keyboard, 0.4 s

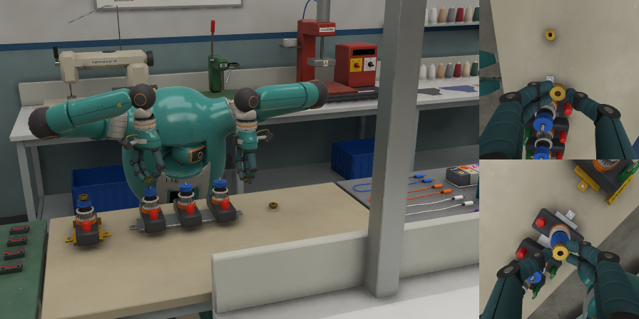R -266 532 1397, 1 100 1, -83 0 57, 18, tips 0 -18 145, 12 18 146, -12 17 146. L 16 559 1459, 0 100 -1, 34 -1 -94, 18, tips 0 18 145, 12 -17 146, -12 -18 146. Base. Camera 688, 0 33 95, 100 1 0

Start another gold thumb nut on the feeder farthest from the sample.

R> x15 thumb 0 1 -1 index 0 1 1 L> a57 r25 s1 q15 x14
